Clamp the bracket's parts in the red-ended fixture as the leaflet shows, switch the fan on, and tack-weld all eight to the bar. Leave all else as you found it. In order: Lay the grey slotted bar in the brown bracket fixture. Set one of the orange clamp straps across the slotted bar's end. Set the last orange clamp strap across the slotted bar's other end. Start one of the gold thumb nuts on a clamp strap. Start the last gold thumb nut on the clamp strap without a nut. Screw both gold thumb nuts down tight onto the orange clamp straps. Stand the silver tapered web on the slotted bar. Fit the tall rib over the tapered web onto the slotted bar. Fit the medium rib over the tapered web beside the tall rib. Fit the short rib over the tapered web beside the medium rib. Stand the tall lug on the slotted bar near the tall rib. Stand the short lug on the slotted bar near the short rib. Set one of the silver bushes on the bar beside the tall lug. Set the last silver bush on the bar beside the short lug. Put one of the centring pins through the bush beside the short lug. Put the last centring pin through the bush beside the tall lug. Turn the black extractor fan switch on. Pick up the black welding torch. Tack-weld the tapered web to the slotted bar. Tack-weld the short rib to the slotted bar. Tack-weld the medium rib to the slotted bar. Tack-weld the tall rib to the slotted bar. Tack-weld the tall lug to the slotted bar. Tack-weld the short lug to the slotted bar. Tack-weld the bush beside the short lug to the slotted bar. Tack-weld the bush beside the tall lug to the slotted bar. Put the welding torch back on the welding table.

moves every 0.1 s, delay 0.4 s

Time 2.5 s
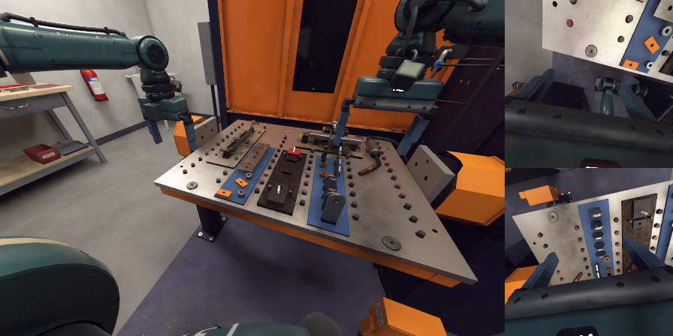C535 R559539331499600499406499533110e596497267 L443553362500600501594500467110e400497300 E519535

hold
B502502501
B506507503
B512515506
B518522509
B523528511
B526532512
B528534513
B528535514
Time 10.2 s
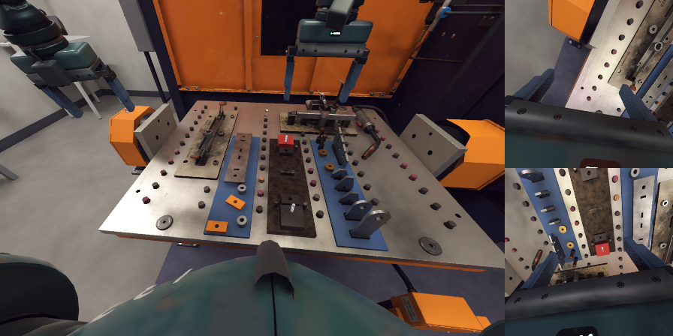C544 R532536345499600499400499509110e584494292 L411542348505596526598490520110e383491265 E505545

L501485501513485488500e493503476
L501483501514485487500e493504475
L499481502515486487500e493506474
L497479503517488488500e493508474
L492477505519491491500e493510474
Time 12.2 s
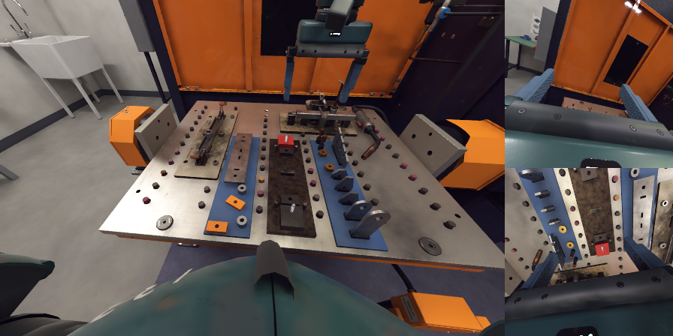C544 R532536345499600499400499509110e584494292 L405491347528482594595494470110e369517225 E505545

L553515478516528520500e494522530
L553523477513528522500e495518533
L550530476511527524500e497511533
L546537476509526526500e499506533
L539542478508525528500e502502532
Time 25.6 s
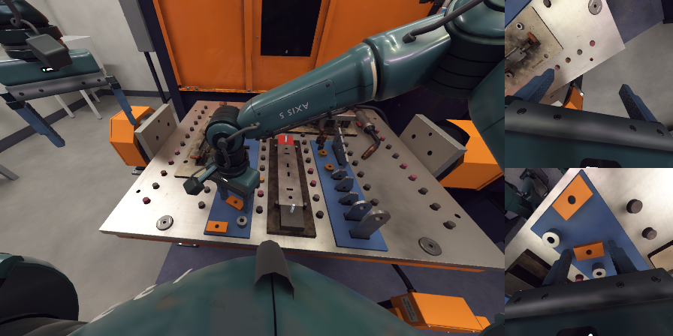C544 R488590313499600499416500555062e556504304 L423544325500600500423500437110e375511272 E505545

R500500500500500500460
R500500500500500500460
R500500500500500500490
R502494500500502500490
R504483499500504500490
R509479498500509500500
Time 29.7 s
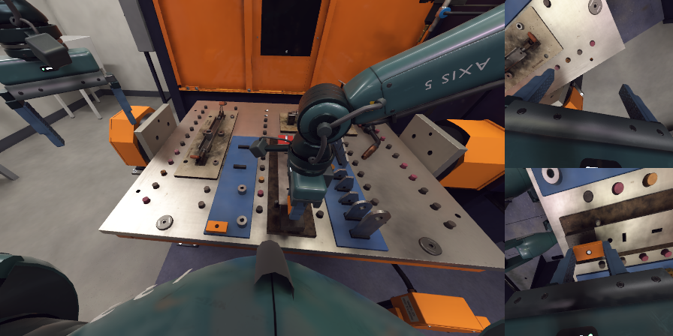C544 R521579304500600500510500600045e583485285 L423544325500600500423500437110e375510272 E505545

R500505500
R500505500e496499501
R500505500
R500503500
hold
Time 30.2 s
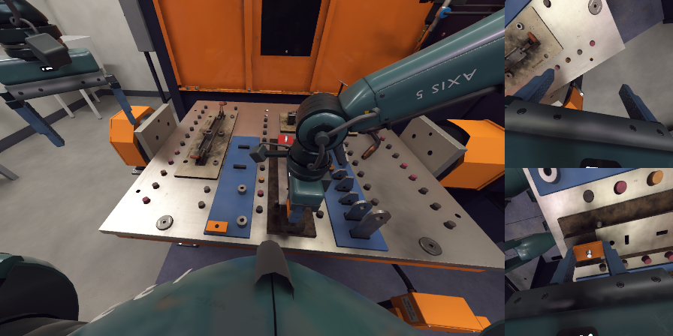C544 R521582304500600500510500600045e582486287 L423544325500600500423500437110e375510272 E505545

hold
R500500500500500500500
hold
hold
hold
R500500500500500500517
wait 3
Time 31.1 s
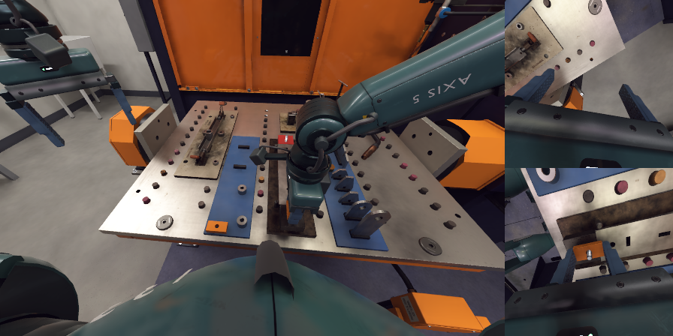C544 R521583304499600500510500600045e582486287 L423544325500600500423500437110e375510272 E505545

hold
hold
R500496500
R499487500
R491481499500500500478
R475485496
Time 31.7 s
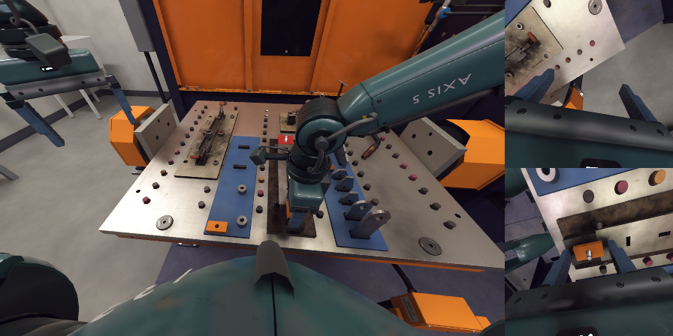C544 R521583304499600500510500600062e582486287 L423544325500600500423500437110e375510272 E505545

R462494494
R455504493500499500500e456498513
R453509493e452501513
R453511493500499500500e452505511
R454511493e455508509 L500500500
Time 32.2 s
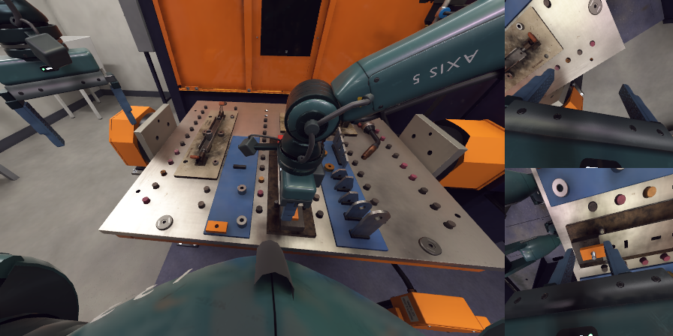C544 R512577302500600500510500600040e576483287 L423544325500600500423500437110e375510272 E505545

R454511493e456510507
R458509494500499501500e461510505
R467507495e470508502
R479505497
R491503499
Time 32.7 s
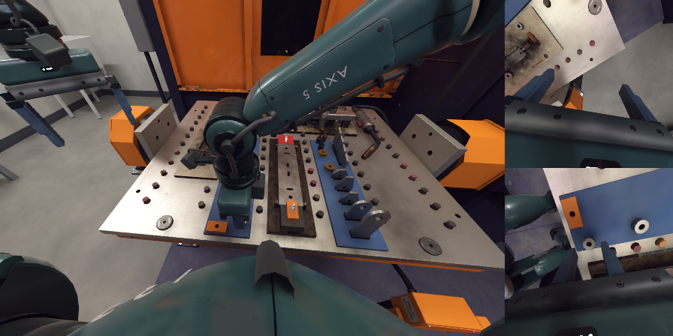C544 R485582298500600500508500600040e551486292 L423544325500600500423500437110e375510272 E505545

R498501500
R500500500
hold
hold
hold
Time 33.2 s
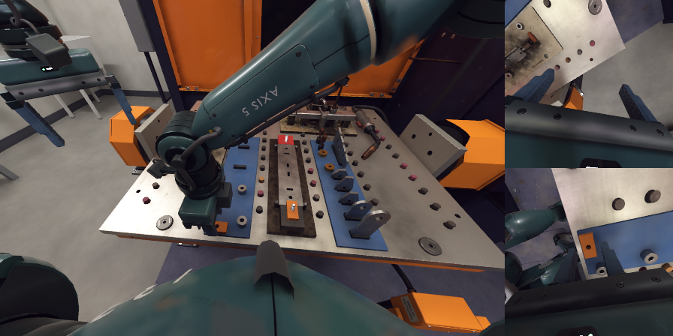C544 R478584297500600499508501600040e542489293 L423544325500600500423500437110e375510272 E505545

R501500501
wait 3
R500506499500501500500
R501511498500502501500
R501513498
R501512499500501500460
hold
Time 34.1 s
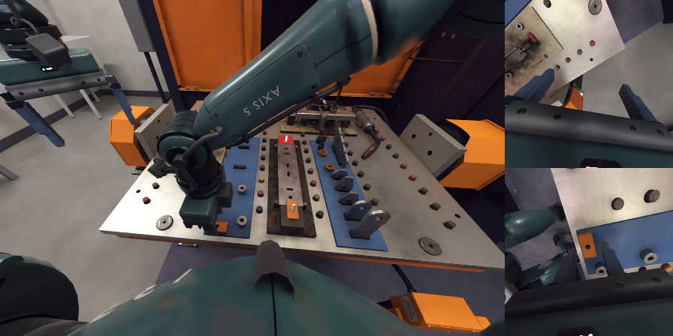C544 R478586297499600500509501600040e542489293 L423544325500600500423500437110e375510272 E505545

R500503500
hold
hold
hold
R500498501
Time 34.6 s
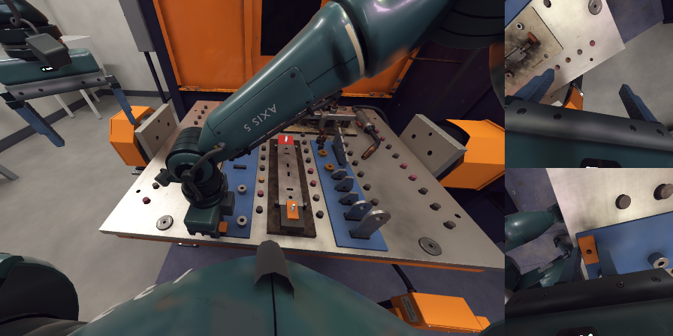C544 R478590296499600499510501600024e540491294 L423544325500600500423500437110e375510272 E505545

R502490504500497500500
R506481509500494500500
R514483521500488500500
R521489532500481500500
R526494539500476500500
R529494542500475500500
R530494543500474500500e530514508
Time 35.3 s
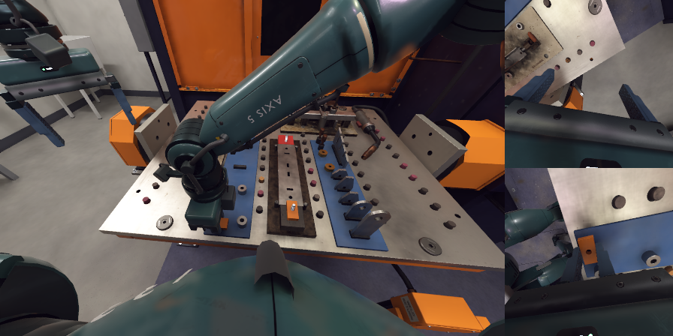C544 R481584301499600500501500600024e546490295 L423544325500600500423500437110e375510272 E505545

R529494543500473500500
R529494543501473499500
R529493543501474499500
R528493543501474500500
R528494543501473500500
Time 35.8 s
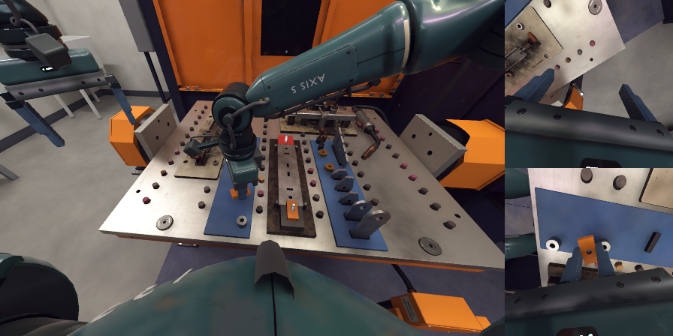C544 R494581320498600499461500592024e563498300 L423544325500600500423500437110e375510272 E505545

R529494543500473500500
R529493543500473499500
R529493543501473499500e501512505
R528493542501474500500e496510505
R526494540501476500500
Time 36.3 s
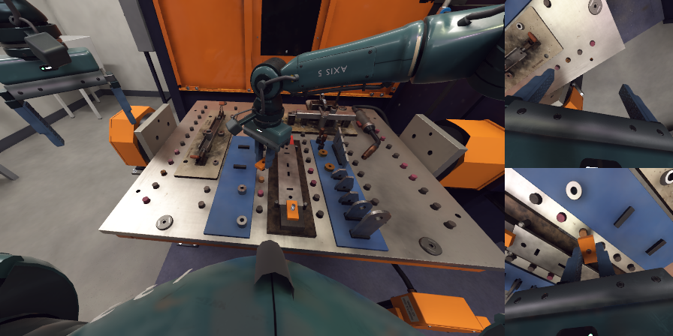C544 R509578343498600499423499564024e572507303 L423544325500600500423500437110e375510272 E505545

R523495535501478500500
R516497526501483499500
R511499517501489499500
R505500508500495500500
hold
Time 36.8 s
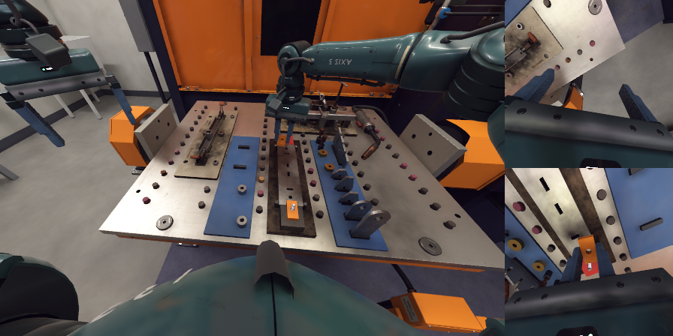C544 R524575365498600499403499523024e570514306 L423544325500600500423500437110e375510272 E505545

hold
hold
hold
hold
R499501502501500499500
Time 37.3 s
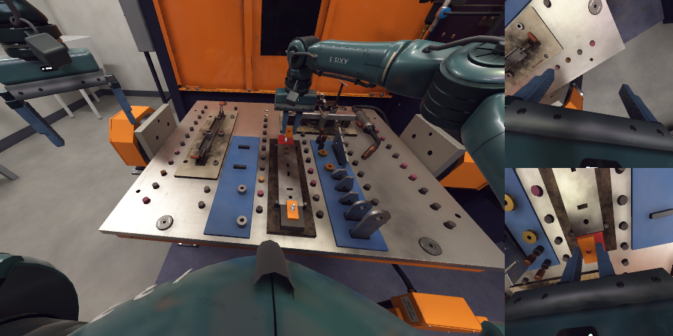C544 R528574371498600499400498510024e568516307 L423544325500600500423500437110e375510272 E505545

R498503503
R498504503
R499505502
R500505501
R500505500
R500506500
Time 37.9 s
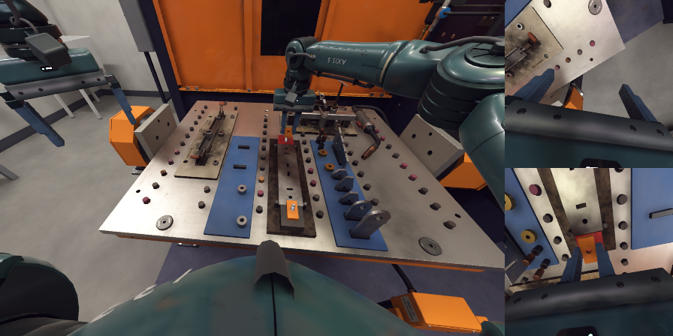C544 R527575371499600500400499510024e567517308 L423544325500600500423500437110e375510272 E505545

R500506500
R500506500
R500505500
R500505500
R500506500
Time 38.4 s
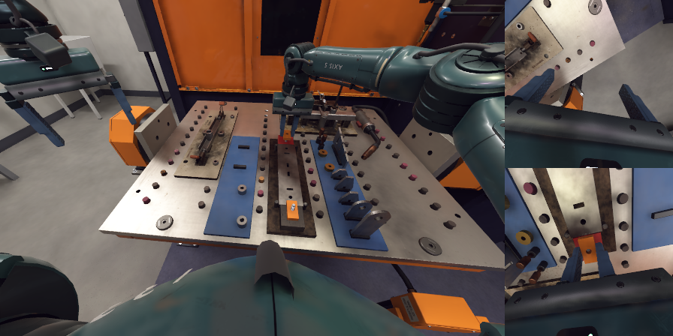C544 R527578372499600500400499510024e567518308 L423544325500600500423500437110e375510272 E505545

R500506500
R500505500
R500505500
R500505500
R500500500
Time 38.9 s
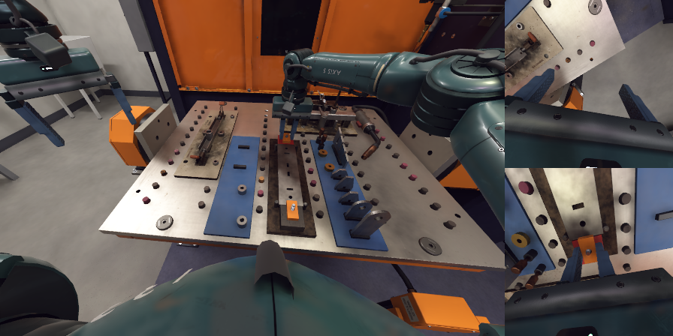C544 R527582372499600500400499510024e567520308 L423544325500600500423500437110e375510272 E505545

hold
hold
hold
hold
hold
R500500500500500500516
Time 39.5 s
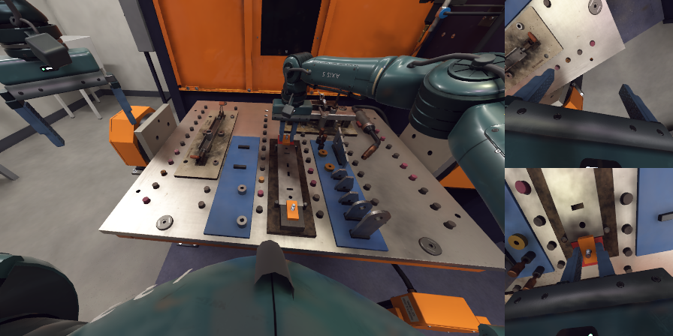C544 R527582372499600500400499510024e567520308 L423544325500600500423500437110e375510272 E505545

hold
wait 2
R500499500
R500491500
R501480499
R509477491
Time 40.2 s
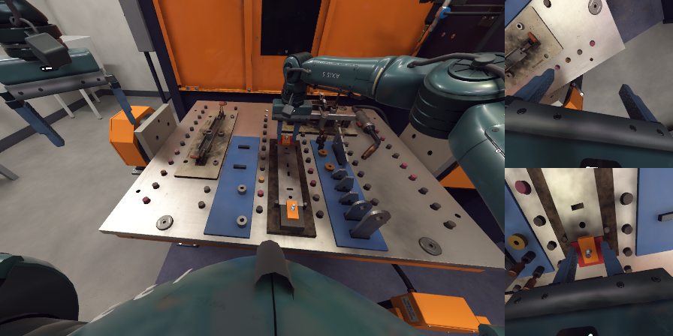C544 R527582372499600500400499510040e567520308 L423544325500600500423500437110e375510272 E505545

R520481481500500500503
R528493473
R532504469
R534512467499500500500
R535512467
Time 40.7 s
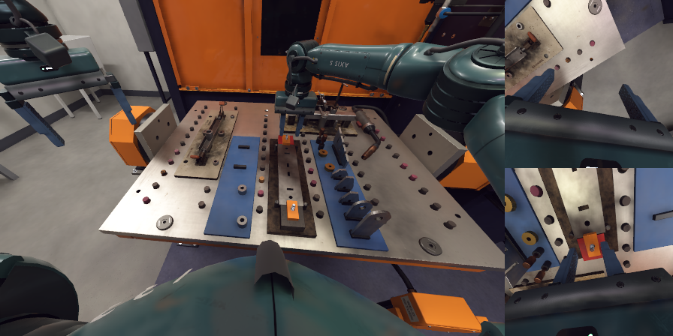C544 R531574368499600500400499510040e574515306 L423544325500600500423500437110e375510272 E505545

R534512468498500501500e539498477
R532512469
R525511474
R518509482
R510506491
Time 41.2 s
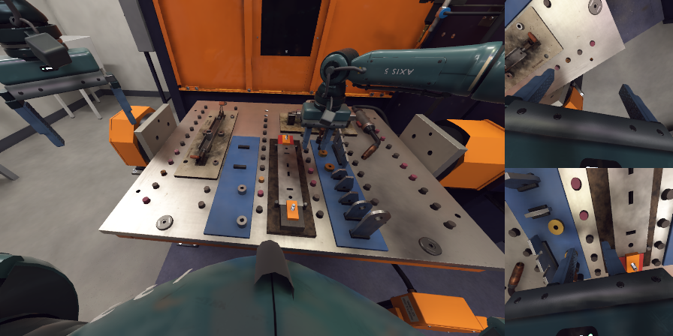C544 R550579350499600500400499510043e597512295 L423544325500600500423500437110e375511272 E505545

hold
hold
hold
R500506501
R501512502
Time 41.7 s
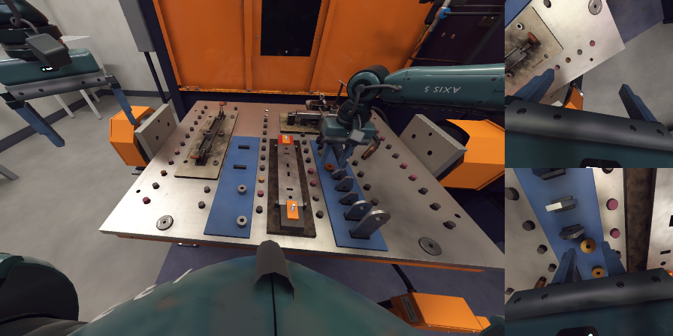C544 R557583343499600499400499510043e606513288 L423544325500600500423500437110e375510272 E505545

R501515501
R500514500
hold
R500503500
hold
R500500500500500499460
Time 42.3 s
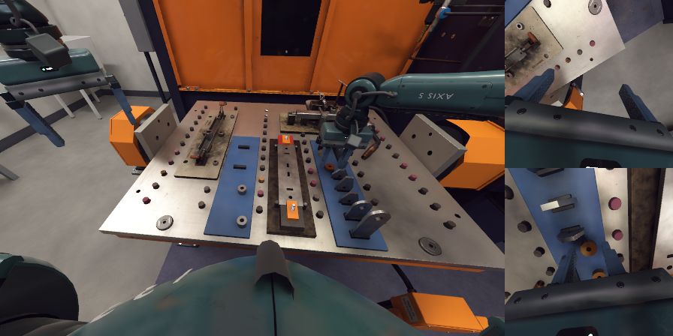C544 R557587344499600499400499510043e606516289 L423544325500600500423500437110e375510272 E505545

R500500500500500499460
R500500500500500500460
hold
hold
hold
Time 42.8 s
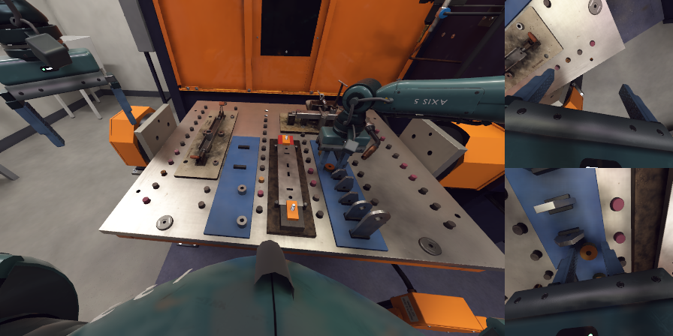C544 R557589344500600499400500510027e606516290 L423544325500600500423500437110e375510272 E505545

R500494500
R500482500
R495472495
R486469485
R477476475e498483494
R470485467e496484496
